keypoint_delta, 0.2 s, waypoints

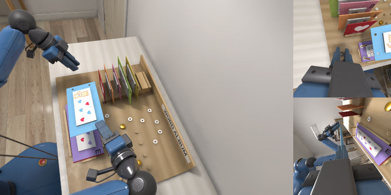R -71 523 235, -57 22 79, 17 97 -14, 1. L -223 568 521, 57 82 0, 0 0 -100, 16. Base. Camera 692, 12 82 56, 99 -14 0

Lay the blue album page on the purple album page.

R485538491497501498493493498 L500500500500500516500500484 B500500500
